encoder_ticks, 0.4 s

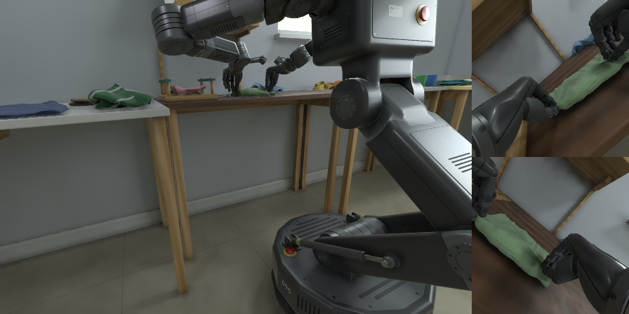R joints 109 18 -123 114 -164 72 -63, 550 -2 817, 45 9 -89, 87 16 46, 0, tips 16 32 124, 21 46 124, 4 47 125, -13 47 122, -28 49 109. L joints 73 61 -83 125 9 -52 76, 538 183 817, 44 -11 -89, -86 21 -46, 0, tips 14 -39 125, 20 -52 126, 5 -50 125, -13 -47 122, -28 -49 109. Torso joints 186. Base. Camera -452 625 848, 87 -38 -32, -41 -91 -3
3288,2256,647,3345,180,2867,1331,0,16,32,124,21,46,124,4,47,125,-13,47,122,-28,49,109,2878,2744,1105,3469,2149,1458,2916,0,14,-39,125,20,-52,126,5,-50,125,-13,-47,122,-28,-49,109,186,0,0,2048

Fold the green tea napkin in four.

3365,2186,542,3372,189,2874,1463,0,17,54,116,20,36,119,5,41,122,-13,47,122,-27,49,109,2849,2762,1104,3506,2099,1442,2943,0,17,-64,115,19,-37,120,5,-44,122,-13,-47,122,-28,-49,109,183,0,0,2048
